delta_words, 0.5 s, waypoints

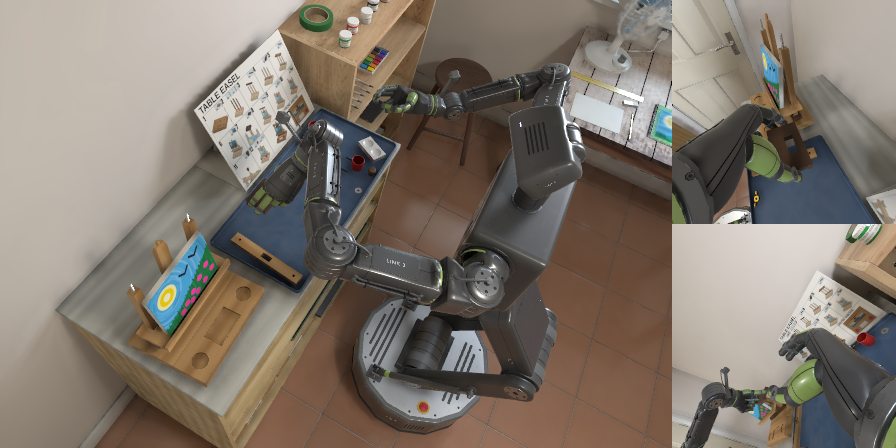R 239 985 1035, -67 -23 -70, -73 6 68, 51, tips 15 14 124, 23 79 125, 6 79 125, -10 40 66, -21 39 60. L -76 1030 738, -37 91 21, 49 0 87, 76, tips 13 -2 126, 24 -92 126, 2 -93 126, -10 -40 66, -22 -39 59. Base. Camera 1276, 8 84 54, 100 -10 0

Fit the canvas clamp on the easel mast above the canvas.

R down 1t500500500i500500500r500500500l500500500 L left 88 up 109 near 137 ccw 4 close 15t500487501i500506501m500506500r500500500l500500500 B500500500
